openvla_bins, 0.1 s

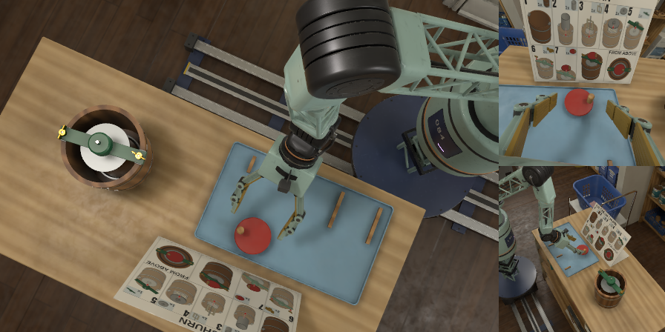R 27 135 1392, -34 67 66, -87 -49 6, 125. Base. Camera 1506, 1 -14 -99

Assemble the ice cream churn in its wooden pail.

127 130 134 127 127 128 182 128 128 128
